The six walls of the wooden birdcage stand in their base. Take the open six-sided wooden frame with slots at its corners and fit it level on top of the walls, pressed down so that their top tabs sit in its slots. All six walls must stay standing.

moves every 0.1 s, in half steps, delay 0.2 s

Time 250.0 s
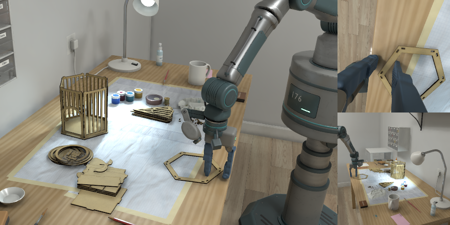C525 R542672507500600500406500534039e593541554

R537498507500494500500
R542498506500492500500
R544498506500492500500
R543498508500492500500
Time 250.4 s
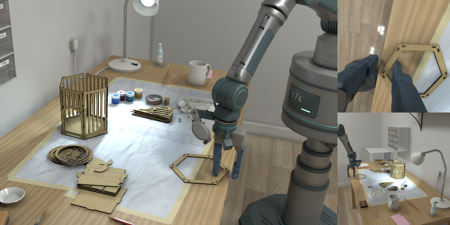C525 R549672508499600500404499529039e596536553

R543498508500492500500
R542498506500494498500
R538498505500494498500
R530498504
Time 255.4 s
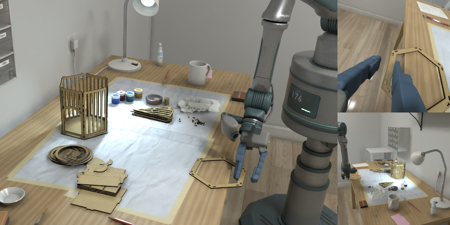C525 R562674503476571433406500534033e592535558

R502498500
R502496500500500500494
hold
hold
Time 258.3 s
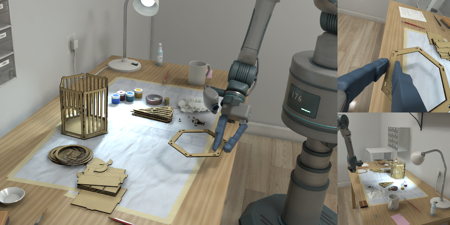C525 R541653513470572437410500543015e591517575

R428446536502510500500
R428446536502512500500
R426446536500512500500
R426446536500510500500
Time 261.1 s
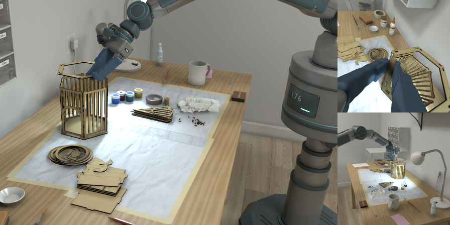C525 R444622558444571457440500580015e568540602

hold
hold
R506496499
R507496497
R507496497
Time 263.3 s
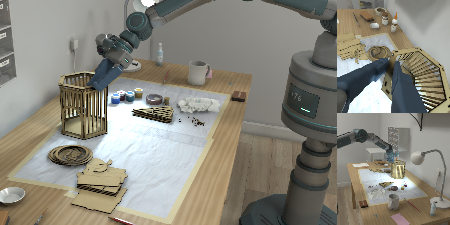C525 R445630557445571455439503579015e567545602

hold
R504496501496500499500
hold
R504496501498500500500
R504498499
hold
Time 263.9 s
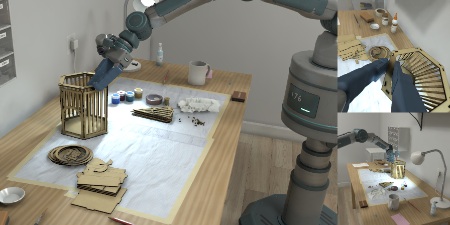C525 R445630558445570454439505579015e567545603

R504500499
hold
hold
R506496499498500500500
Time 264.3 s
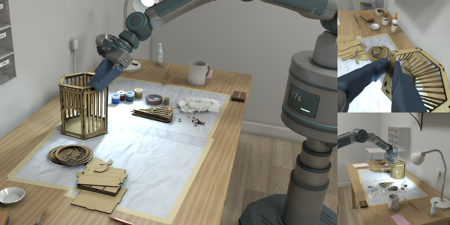C525 R445631557445570454439505579015e567545602

hold
R506496499
R507496497
hold
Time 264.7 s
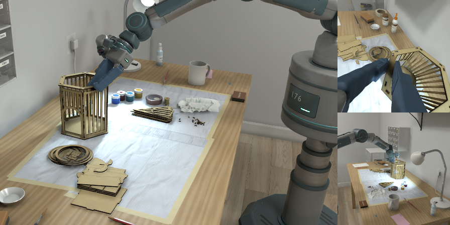C525 R445631557445570454439505579015e567545603

R505496497
hold
hold
hold
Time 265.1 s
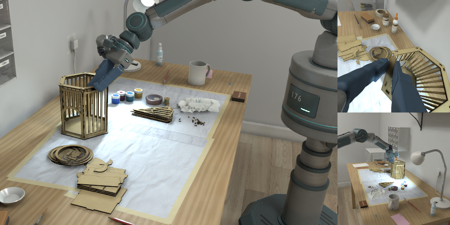C525 R445631557446570454439505579015e567545602

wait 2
R506494499
hold
R504492501
R502496502504500503500
R501500504505500505500
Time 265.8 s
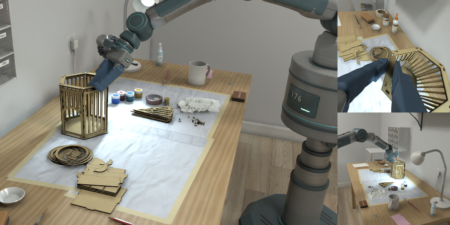C525 R446630556446570454439505579015e567544602

R502504502
R502504502504500503500
R501504504504500503500
R502500502504500503500
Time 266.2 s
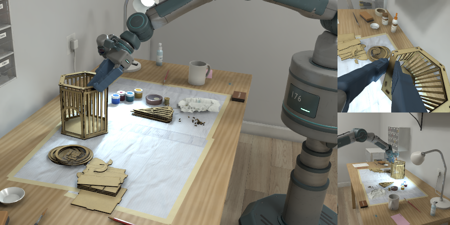C525 R445631557444570455439502579015e567545602

R504498501
hold
hold
hold
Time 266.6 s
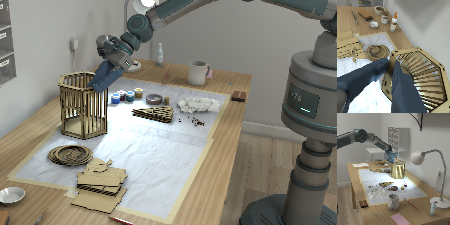C525 R445632558443570457439500579015e567545602

hold
hold
R504498499498500500500
hold
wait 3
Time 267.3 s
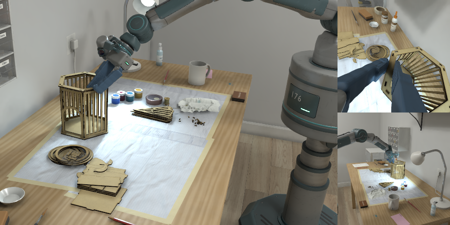C525 R445632557444570456439501579015e567545602

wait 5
R506498501
R506498501500500498500
hold
hold
hold
hold
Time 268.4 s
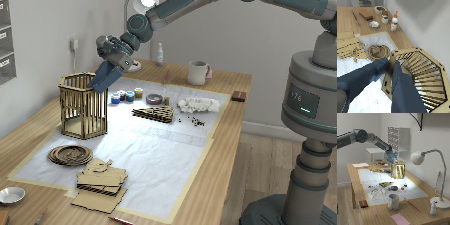C525 R445632557444571456439501579015e567545602

hold
hold
R502498498
hold
R506498499
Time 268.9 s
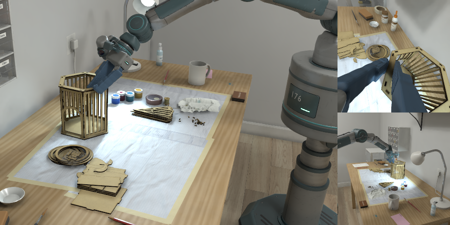C525 R445632557444571456439501579015e567546602

hold
R508496501
hold
R504496503
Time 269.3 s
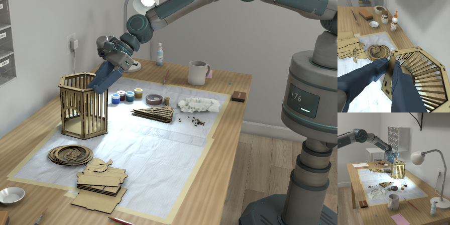C525 R445632557444570456439501579015e567545602

hold
R502498502
R502498500
R502496498
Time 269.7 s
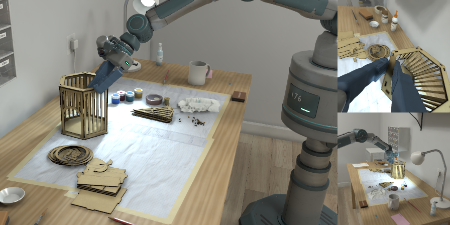C525 R445632558444571456439501579015e567545602

hold
R505496497
R507498497
hold
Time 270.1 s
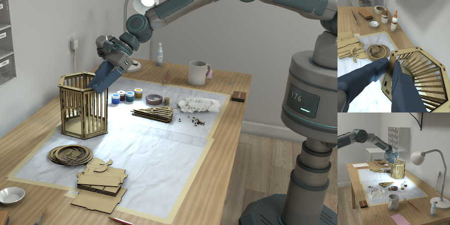C525 R445632557444571456439501579015e567546602

R506496501
R506496501
R506496503
hold
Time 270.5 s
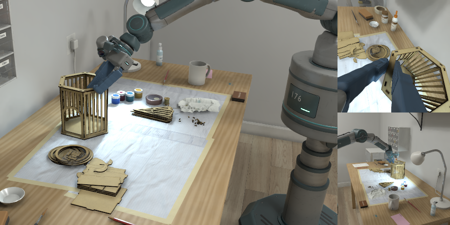C525 R445632557444571456439501579015e567545602

hold
R502498500
hold
R502496500
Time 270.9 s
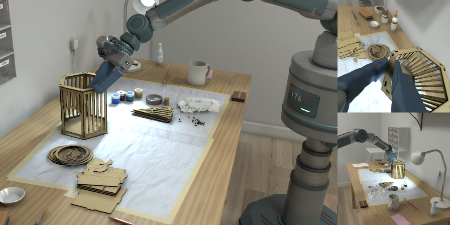C525 R445632558444571456439501579015e567545602

R504496499
hold
hold
hold
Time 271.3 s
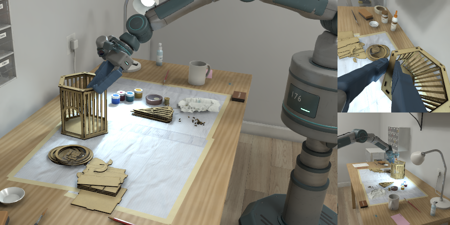C525 R445632558444571456439501579015e567546602

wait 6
R504498499502500498500
hold
hold
R504498501502500500500
hold
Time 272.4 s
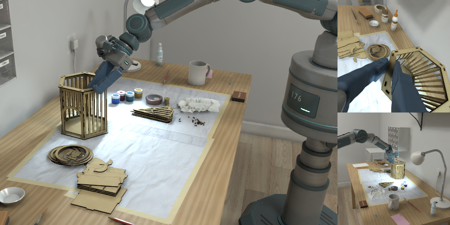C525 R445633557445572457439501579015e567546602

hold
hold
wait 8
R504496499500500502500
hold
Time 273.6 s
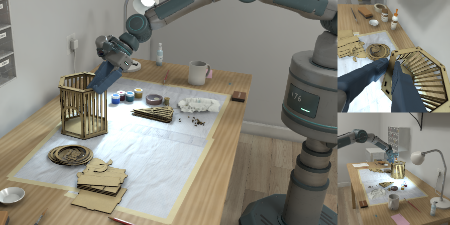C525 R445633558445572458439500579015e567546601

hold
R506498501498500500500
hold
hold
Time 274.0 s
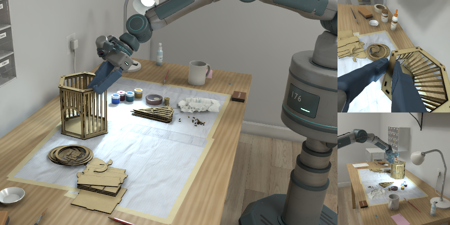C525 R445633557445571457439500579015e567546601

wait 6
R504496501
R502496500
hold
hold
hold
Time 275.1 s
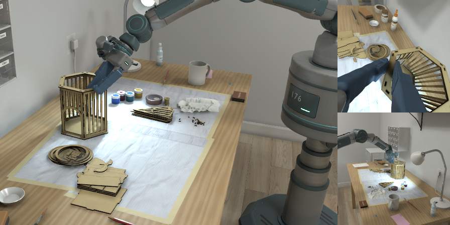C525 R445633558445571457439501579015e567546602

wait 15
R506496499
hold
hold
R504498499502500500500
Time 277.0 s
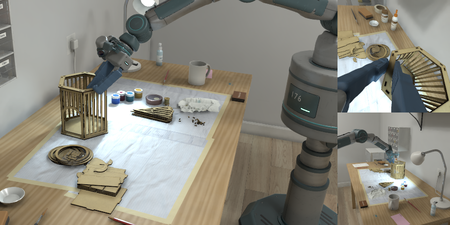C525 R445633557445571457439501579015e567546602

hold
R504496501502500500500
hold
hold
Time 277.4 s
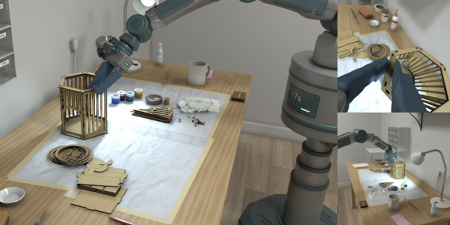C525 R445633557445572458439500579015e567546601

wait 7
R504496501498500500500
hold
hold
R504498499
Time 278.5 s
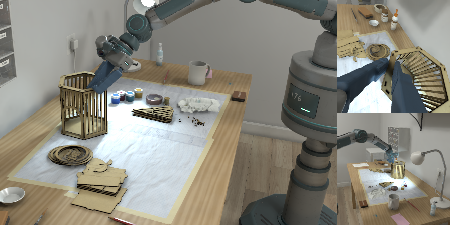C525 R445633558445572457439501580015e567546602

hold
hold
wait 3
R506496501
hold
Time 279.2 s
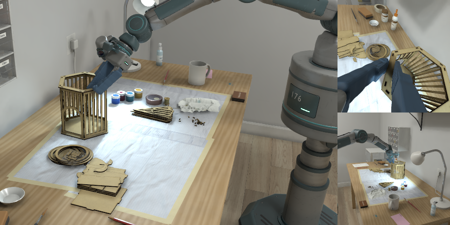C525 R445633557445572457439501579015e567546601

R504496501
R502496498500500498500
hold
hold
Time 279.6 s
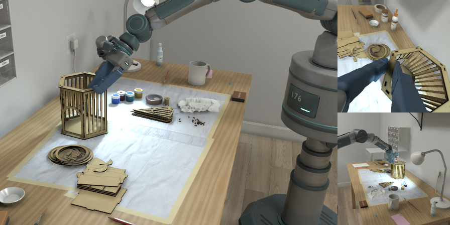C525 R445633557445572457439501579015e566546601

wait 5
R506498501
hold
R504496501
hold
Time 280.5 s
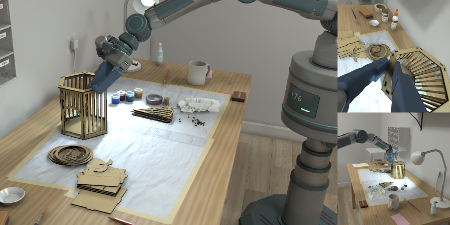C525 R445633557446572457439501579015e567546601

R504496501498500502500
hold
hold
R504498499
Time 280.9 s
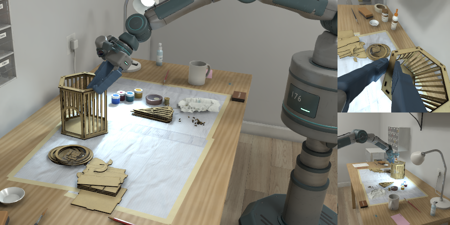C525 R445633558445572457439502579015e567546602

hold
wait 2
R504496501498500500500
hold
hold
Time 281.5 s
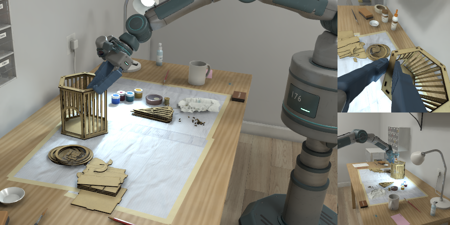C525 R445633557445571456439502579015e566546602

R506498499
hold
R504496499
hold
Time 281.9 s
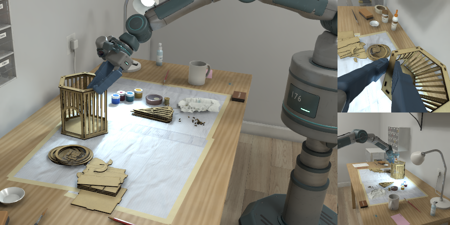C525 R445633557445571456439502579015e566546602

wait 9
R504496501
R504496501502502500500
hold
hold
hold
